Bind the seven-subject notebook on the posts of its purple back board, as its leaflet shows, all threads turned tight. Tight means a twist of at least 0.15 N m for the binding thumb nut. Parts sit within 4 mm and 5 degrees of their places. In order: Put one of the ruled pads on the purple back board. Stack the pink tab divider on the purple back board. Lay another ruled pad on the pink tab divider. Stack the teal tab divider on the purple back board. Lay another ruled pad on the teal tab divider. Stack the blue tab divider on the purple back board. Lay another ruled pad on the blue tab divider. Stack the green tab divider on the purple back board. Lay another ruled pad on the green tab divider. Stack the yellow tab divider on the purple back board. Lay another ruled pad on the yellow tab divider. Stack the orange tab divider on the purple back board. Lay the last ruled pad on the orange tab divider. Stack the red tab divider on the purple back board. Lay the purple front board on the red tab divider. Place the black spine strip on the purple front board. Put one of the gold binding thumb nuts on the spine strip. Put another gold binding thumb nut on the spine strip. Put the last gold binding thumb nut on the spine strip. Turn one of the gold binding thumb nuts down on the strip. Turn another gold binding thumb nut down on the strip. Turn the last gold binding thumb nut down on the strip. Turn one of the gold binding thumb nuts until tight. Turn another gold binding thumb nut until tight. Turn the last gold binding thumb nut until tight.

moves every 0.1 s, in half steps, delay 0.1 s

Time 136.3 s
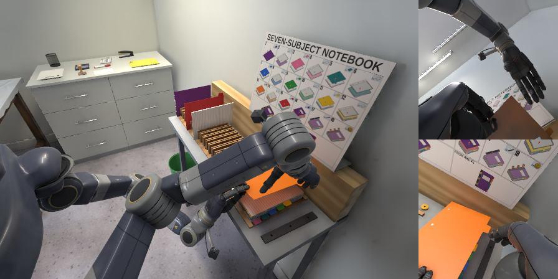C536 R546608340482597514590510543096t515488623i521606624m504606625r487607622l472604602e469598318 L526630353589474538522597513000t517457623i520446625m505449625r488452621l473450609e425666387

L498506498504498501500
L497514497505496503500
L497522497507494504500
L495524495508494502500
L497522495504494501500
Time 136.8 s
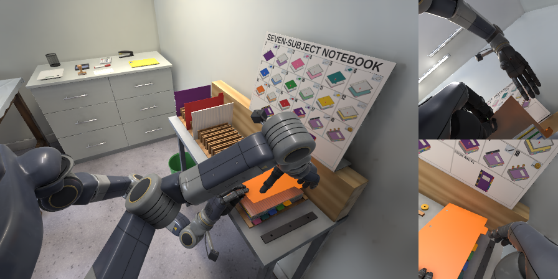C536 R546608340482597514590510543096t515488623i521606624m504606625r487607622l472604602e469598318 L526634353588475540520596518000t517457623i520446625m505449625r488452621l473450609e425667386

L499518496500498502500
L498512498496500501500t500465478i498526486m500510494
L498508500494500501500
hold
hold
